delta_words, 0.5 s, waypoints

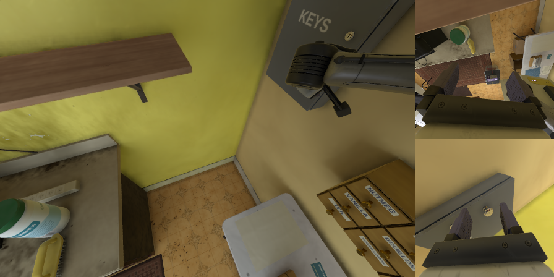R 339 242 369, 74 49 46, -50 86 -12, 56. L -503 65 127, 0 100 0, 100 0 -4, 94. Base. Head 2 55. Camera 1720, 0 82 57, 100 0 0

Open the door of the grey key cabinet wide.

R left 21 down 33 away 44 tipaway 10 ccw 11 tipright 29 L right 0 B500500500
